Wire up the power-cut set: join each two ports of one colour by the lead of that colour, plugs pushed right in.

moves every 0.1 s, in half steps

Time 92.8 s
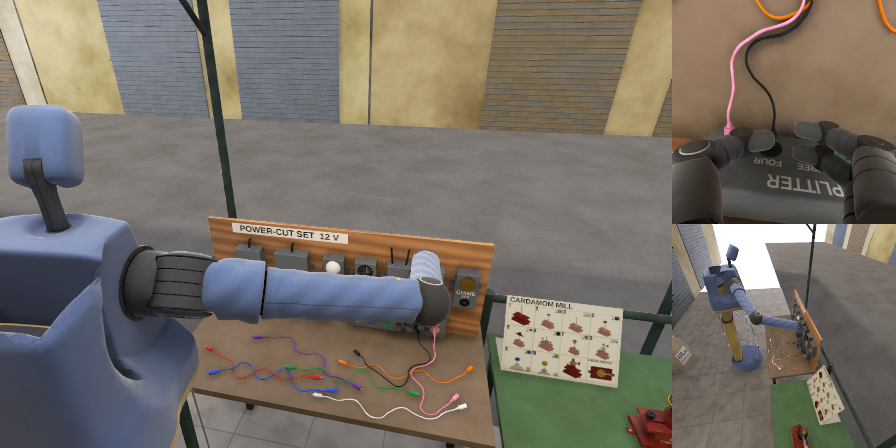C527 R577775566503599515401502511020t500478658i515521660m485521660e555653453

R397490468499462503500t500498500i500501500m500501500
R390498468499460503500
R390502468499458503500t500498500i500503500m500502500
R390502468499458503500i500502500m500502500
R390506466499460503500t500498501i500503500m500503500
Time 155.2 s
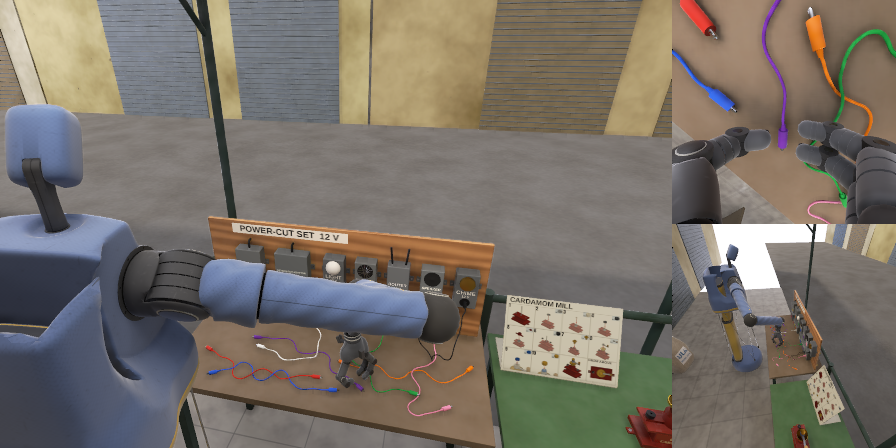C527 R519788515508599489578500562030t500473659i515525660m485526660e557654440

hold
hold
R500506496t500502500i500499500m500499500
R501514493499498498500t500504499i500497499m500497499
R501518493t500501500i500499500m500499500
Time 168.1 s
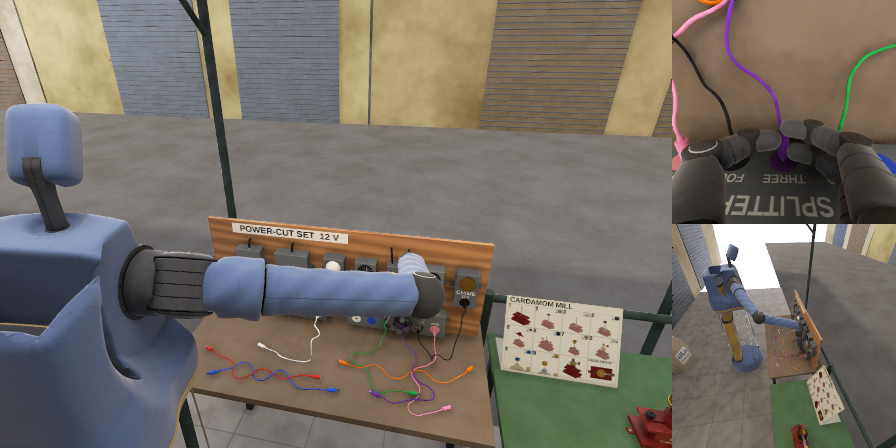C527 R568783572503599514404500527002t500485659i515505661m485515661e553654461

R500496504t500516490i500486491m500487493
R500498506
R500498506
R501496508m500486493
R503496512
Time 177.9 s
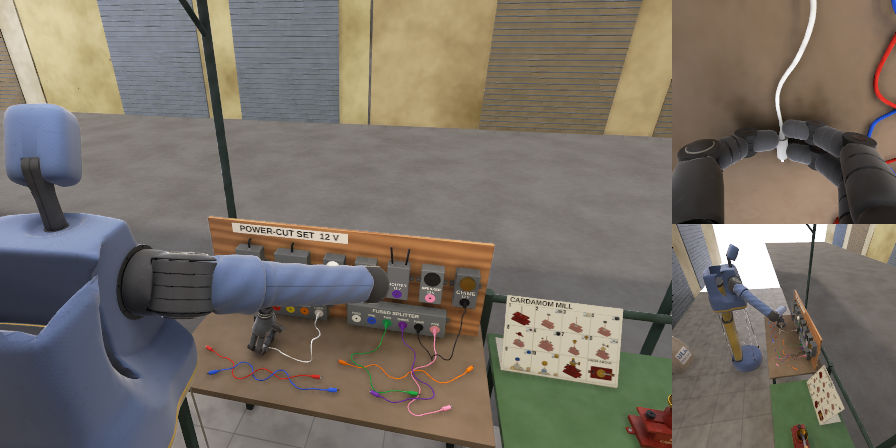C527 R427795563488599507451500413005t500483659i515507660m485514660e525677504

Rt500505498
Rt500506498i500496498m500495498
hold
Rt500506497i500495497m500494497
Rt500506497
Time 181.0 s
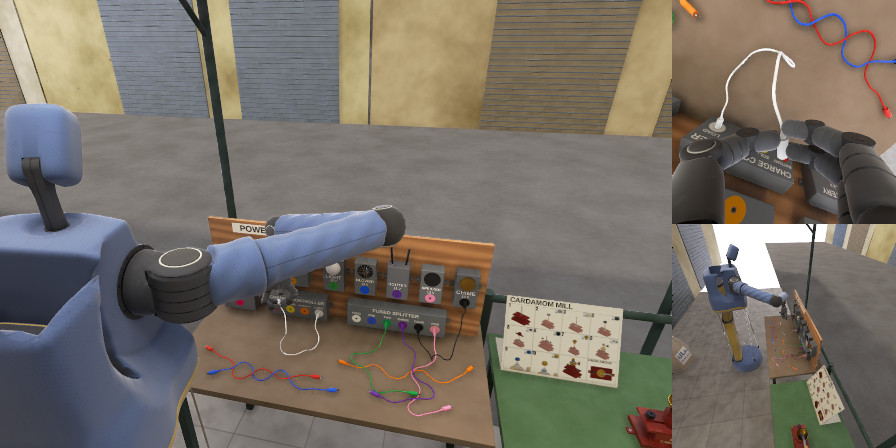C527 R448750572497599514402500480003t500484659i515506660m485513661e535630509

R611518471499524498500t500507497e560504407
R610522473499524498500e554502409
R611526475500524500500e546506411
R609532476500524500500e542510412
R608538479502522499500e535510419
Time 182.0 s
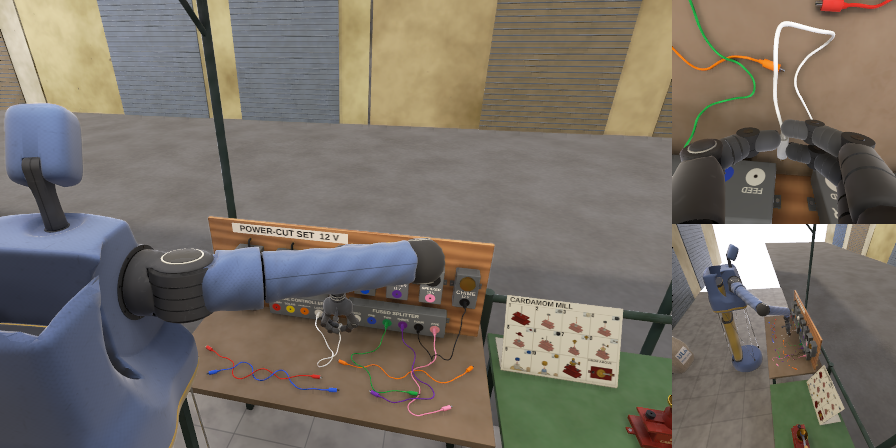C527 R506774562502599513402500520002t500485659i515506661m485513661e553635471

R569548511502512499500
R548534524502508499500
R530522538502506499500t500510495
R519516542
R511512543t500509495i500493496
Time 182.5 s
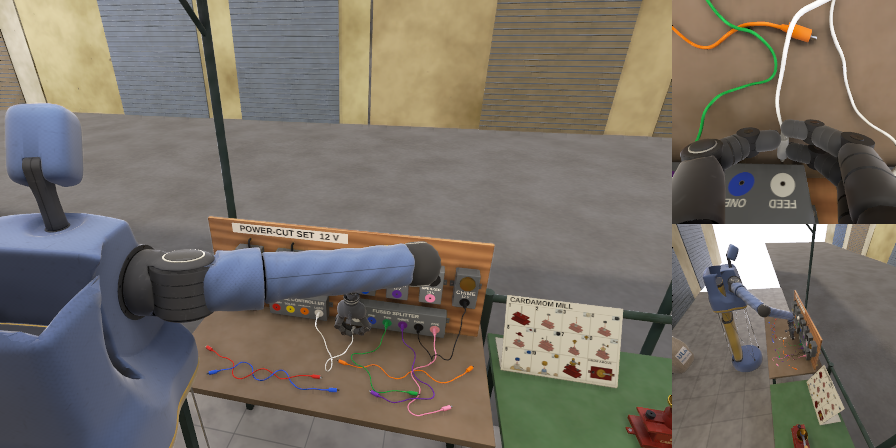C527 R517783571503599513404499526002t500485659i515506661m485513661e552639474

R509508538t500507496i500494496m500493496
R504502522
hold
hold
hold
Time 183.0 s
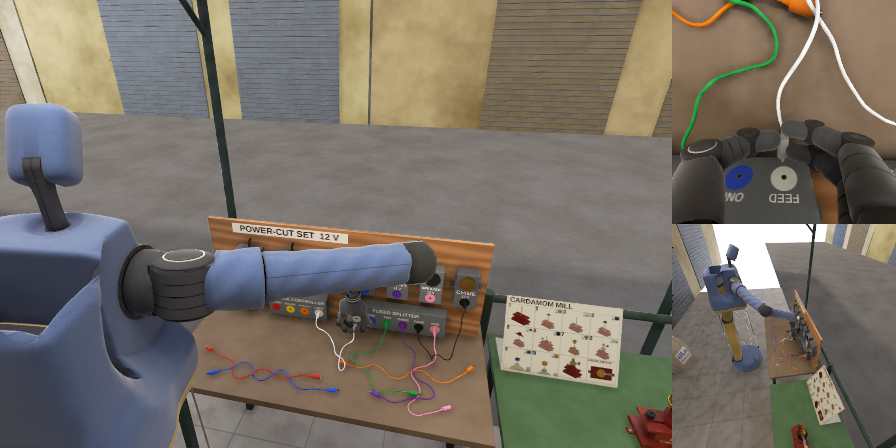C527 R518784575503599514404499526002t500485659i515506661m485513661e551640478

hold
hold
R498496501
R498496505
R499494507
R499494509499498498500
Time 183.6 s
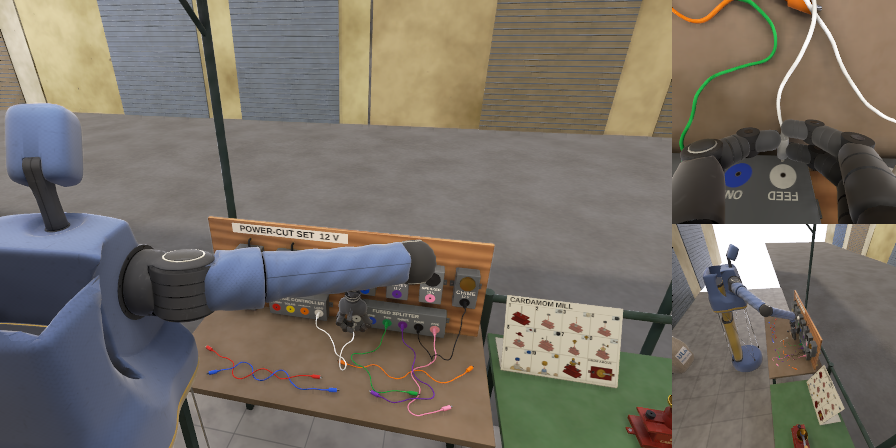C527 R518784576503599514404499526002t500485659i515506661m485513661e550640478

R499494509
R497496510
R497496510
R497494510t500505497i500495497m500494497
R500494511500498500500
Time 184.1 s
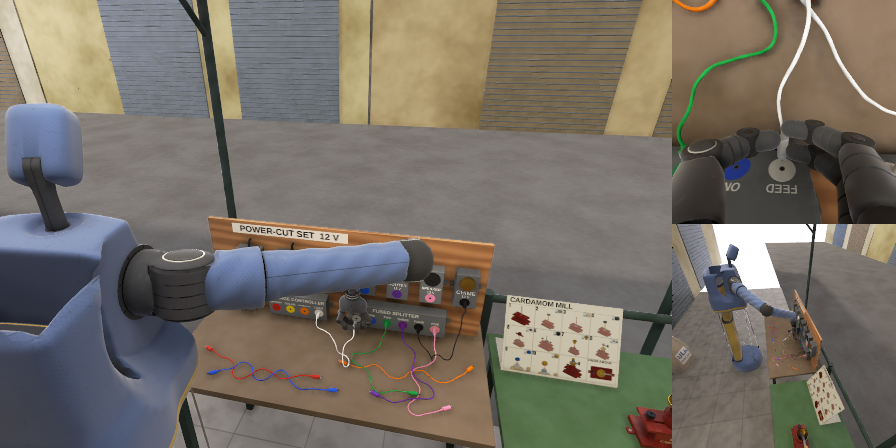C527 R519783579504599513403500525003t500484659i515506661m485513661e549641481

R500494511
R502496510
R501496508
R499496509
R499496509
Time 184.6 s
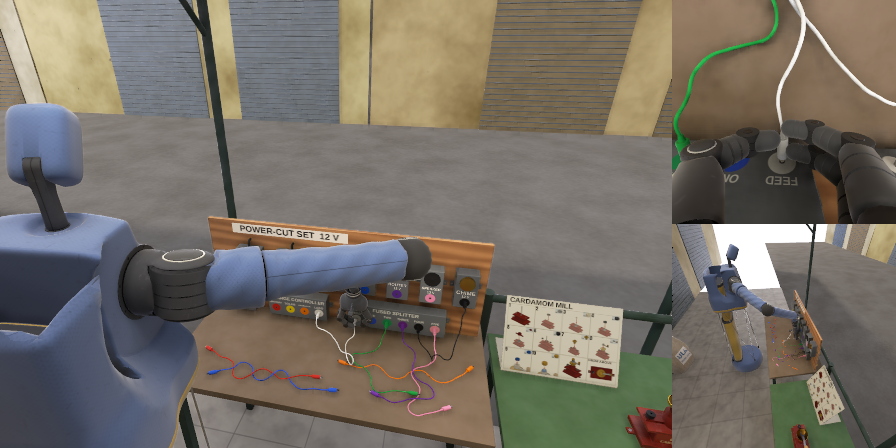C527 R519783582503599513403500525003t500484659i515506661m485513661e548641483

R499496509
R500496511t500506497
R497496497t500507497i500494497m500493497
Rt500508496m500493496
R498496494
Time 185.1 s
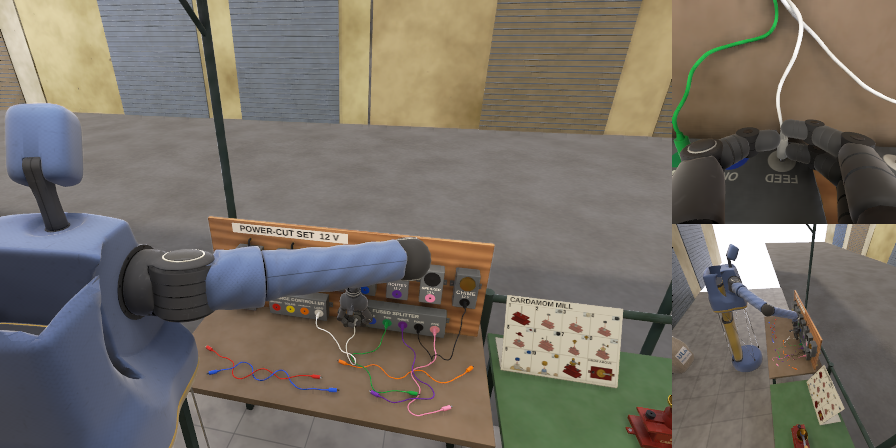C527 R520783583503599513403500525003t500484660i515506661m485513661e548641483

Rm500493496
hold
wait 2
Rt500510494i500492495m500491495
R498494501t500512493i500490494m500489494
R499494503498500501500
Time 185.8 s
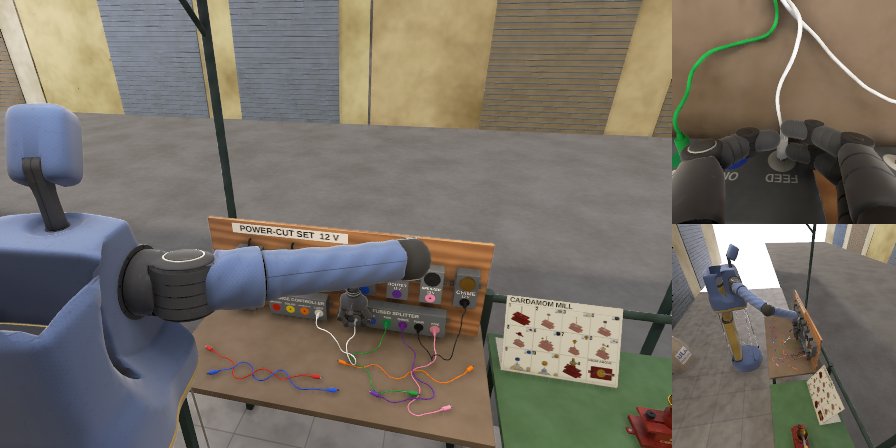C527 R520783583503599513403500525003t500484660i515506661m485513661e548641483

R499494507t500513492
R500496511t500515491i500489493m500487493
R501496513t500516489i500488492m500486492
R501496513t500517489m500485492
R501496514
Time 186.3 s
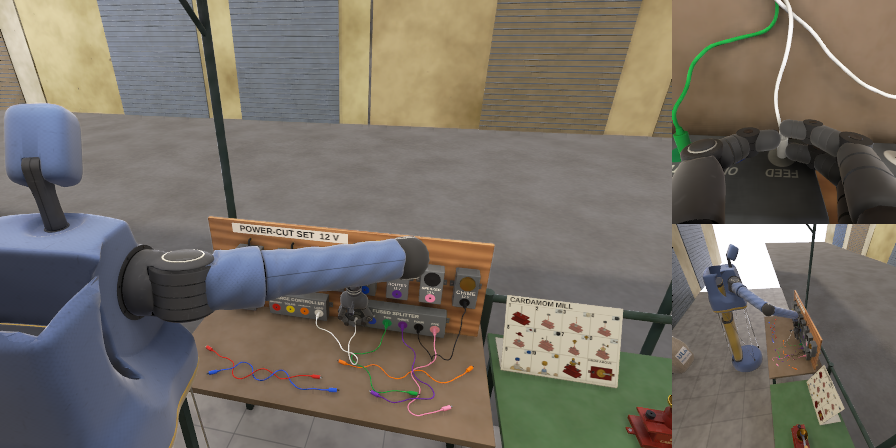C527 R520783584503599512403500525002t500484660i515504660m485513661e547641485

R501496514
R503496518
R504496522
R497498499500500500500
R497496499
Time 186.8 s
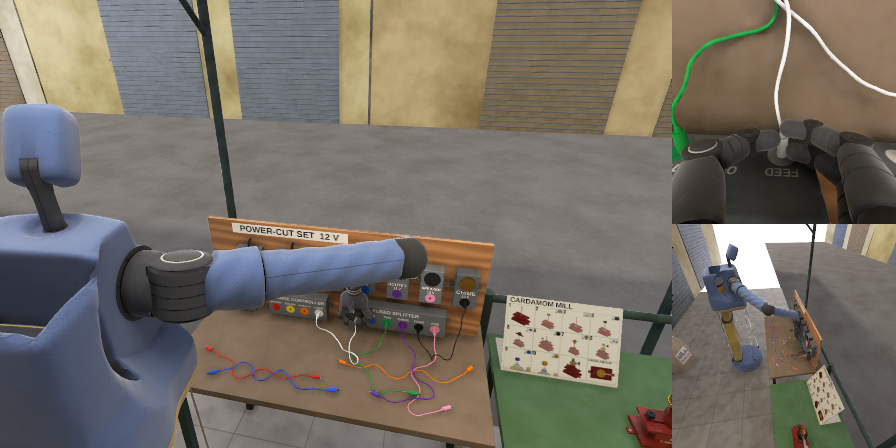C527 R520783585503599512403500525002t500484660i515504660m485513661e547642486

R499496498500500500500
hold
hold
hold
R501494502
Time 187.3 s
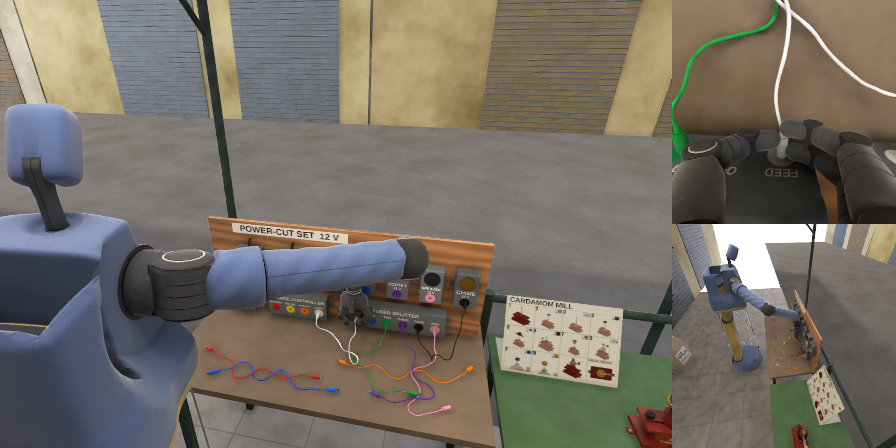C527 R520783585503599512403500524002t500484660i515504660m485513661e547642485

hold
Rt500512492i500494495m500490494
Rt500502496i500507498m500500497
Rt500494499i500511499m500507499
R501494502t500493500i500515500m500508499
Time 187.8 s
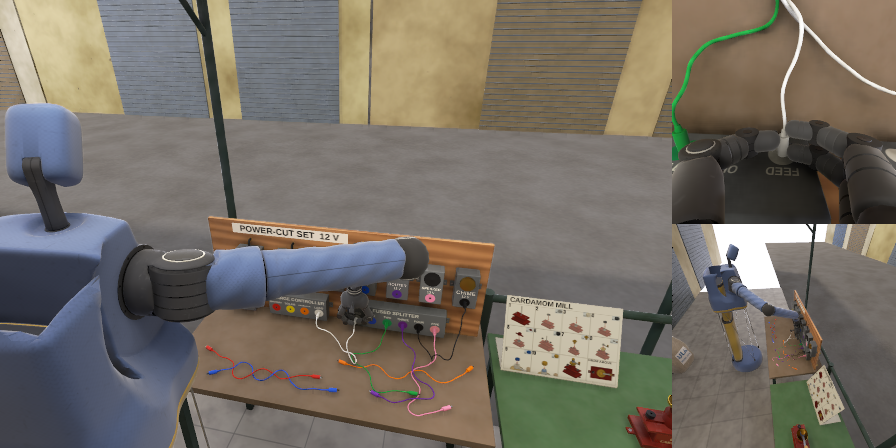C527 R520783585503599512403500525009t500482658i515512659m485516660e547642485

Rt500493501i500512501
Rt500497500i500506500m500503500
hold
hold
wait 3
R497492497
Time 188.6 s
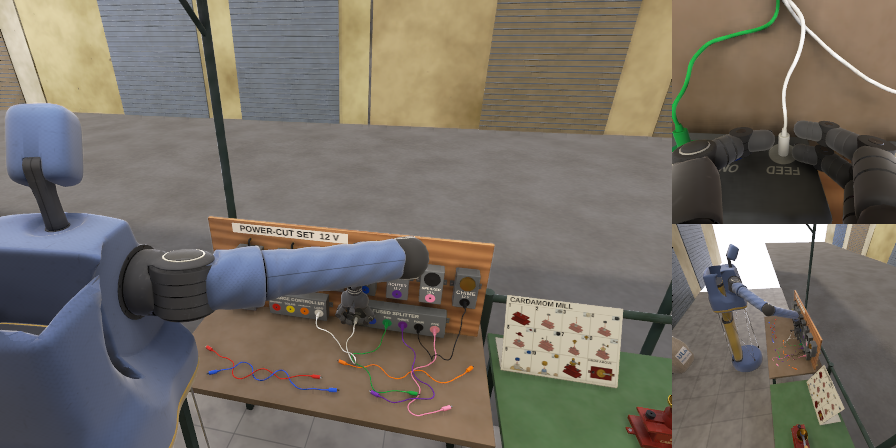C527 R521783585503599512403500525021t500477658i515521660m485521660e547642485

R493476492
R486460486
R462458481500494500500
R435466478500486500500
R410478480499478498500e493498516
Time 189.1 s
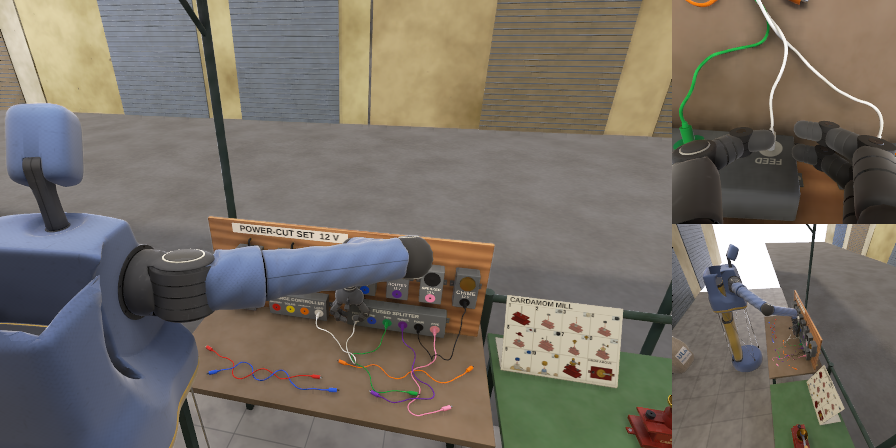C527 R513775582502599513402500520021t500477658i515521660m485521660e549639482

R391488481499474498500e489500526
R380494481500472500500e484506535
R380496479500472500500e484508535
R383496478498472501500e480508540
R382498478499472503500i500501500m500501500e478512541
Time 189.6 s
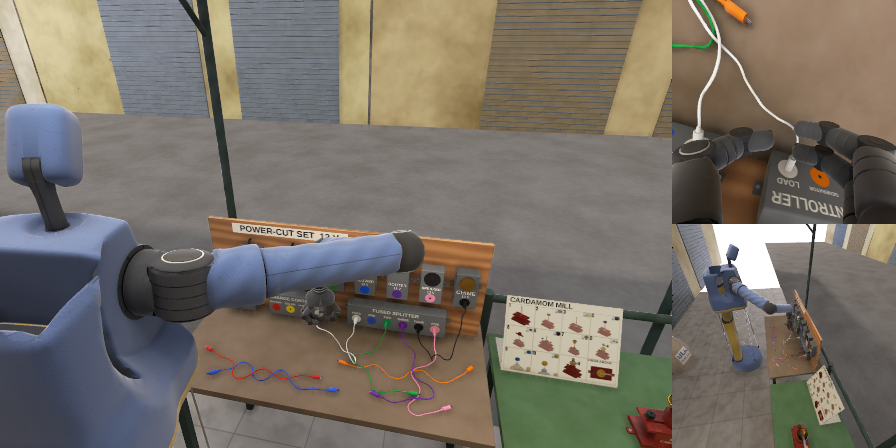C527 R482774577500599513400501494021t500477658i515521660m485521660e545639492

R382500480501472502500e473516545
R382500480500472500500t500499500e469516551
R380500481500472500500m500501500e463514558
R382502480498472501500t500498500i500501500m500501500
R382502478498472501500t500499500
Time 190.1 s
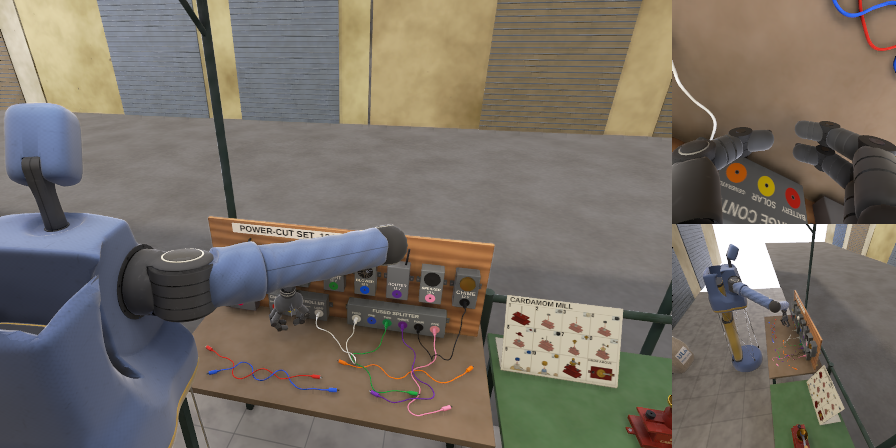C527 R451775572497599513405501469023t500477658i515522660m485522660e535643507

R382502478500472500500t500499500i500502500m500501500
R384502479501472502500m500501500e447516562
R384502479501472502500t500499500m500501500
R382502480500472500500m500501500
R380502479500472500500t500498500i500501500m500502500
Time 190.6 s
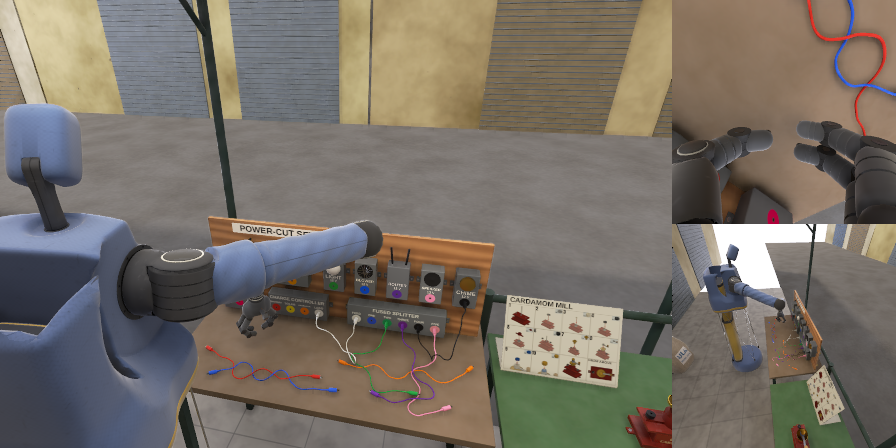C527 R419776567493599512417501445025t500475658i515524660m485523660e519649525

R382502478500472500500e426520564
R384502479500472500500i500501500e422514563
R383500482500472500500i500501500
R384506479500474500500t500499500i500501500m500501500
R396524481500476500500
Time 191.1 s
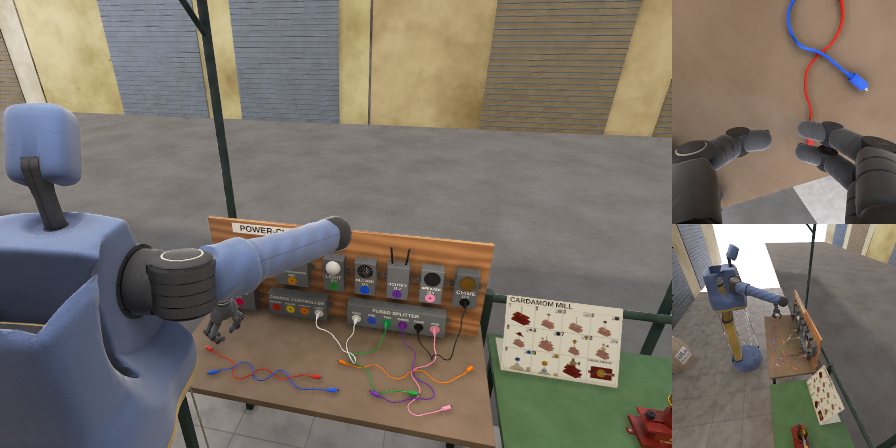C527 R388778562491599509434501425029t500474658i515525660m485525660e496654543

R412544484501478502500e426540531
R446552489501488502500
R481546495
R497526499
hold
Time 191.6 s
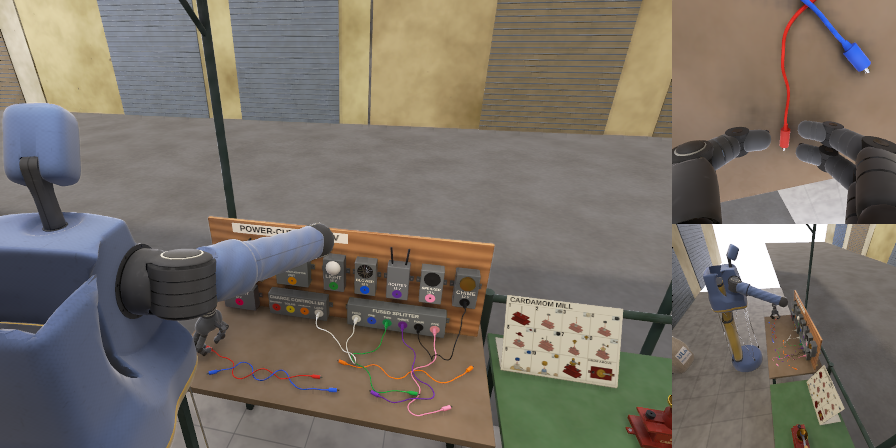C527 R375789560490599508441501419030t500473658i515525660m485526660e484663547

hold
hold
R497498499
hold
hold
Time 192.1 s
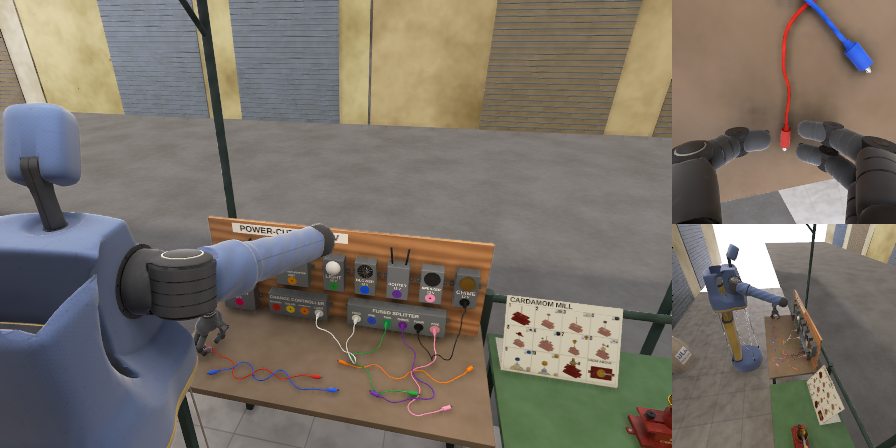C527 R375789560489599509441501419030t500473658i515525660m485526660e485663547

hold
R497506497t500501500i500499500m500499499
R492514497498500501500t500504499i500497499m500497499
R492516497t500501500i500499500m500499500
R495514498t500503499i500498499m500498499
R497514497t500502501i500497501m500497501
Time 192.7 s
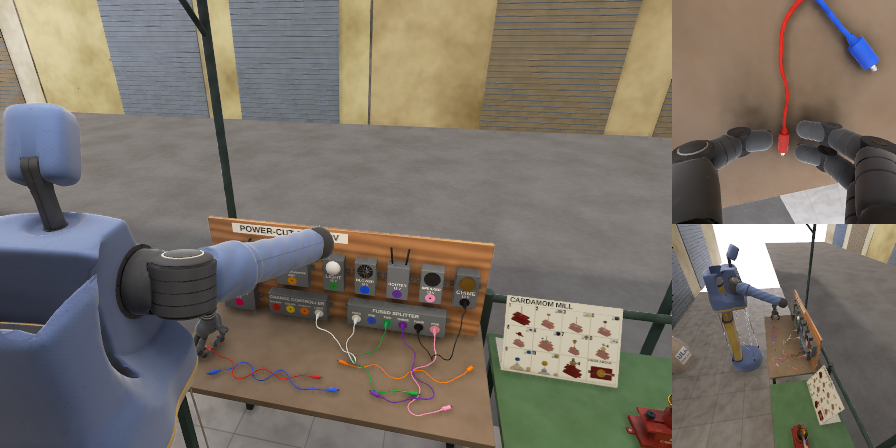C527 R375792560489599508441500419026t500475658i515524660m485524660e484666546

R499512496t500501500i500499500m500499500
R499508498t500503499i500497499m500497499
R497506499t500499500i500499500m500499500
R497502499t500503499i500497499m500497499
Rt500499501i500500501m500500501
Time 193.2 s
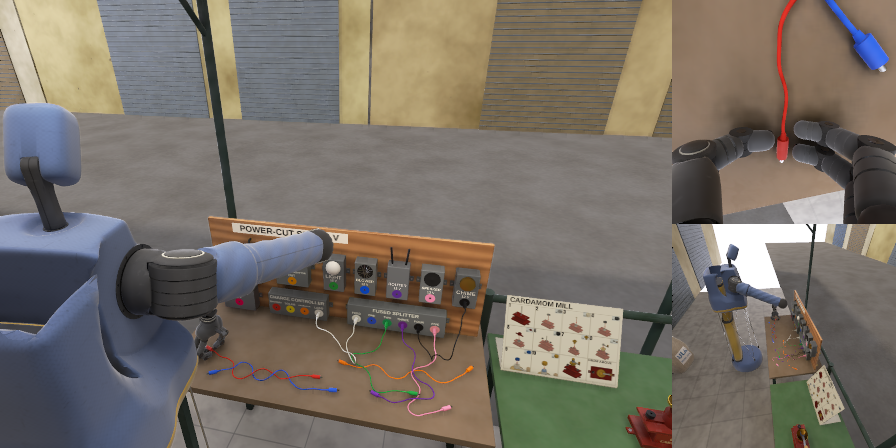C527 R374795559489599508441500419019t500478657i515520659m485520659e483667546

Rt500503500i500498500m500498500
Rt500505498i500496499m500496499
Rt500508497i500494498m500494497
Ri500494498m500494497
Rt500505499i500495499m500495499
